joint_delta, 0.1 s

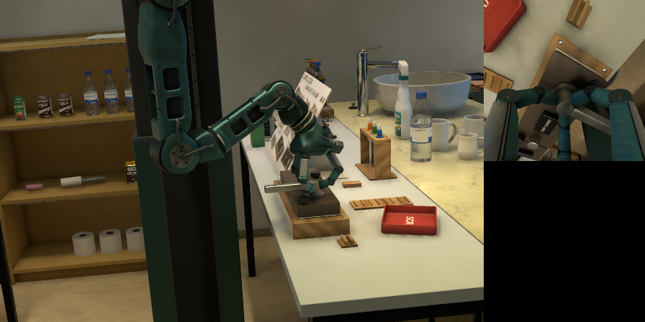R joints -110 -8 124 -13 -78 -162, -1 296 907, -1 2 -100, -1 -100 -2, 21, tips 0 -18 134, 17 10 134, -15 9 134. Torso joints 758. Base. Camera 1400 40 1373, -96 6 -26, 8 99 -7

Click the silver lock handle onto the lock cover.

R503501481502511500485t500513492i480488487m519489486 T499 B500500500
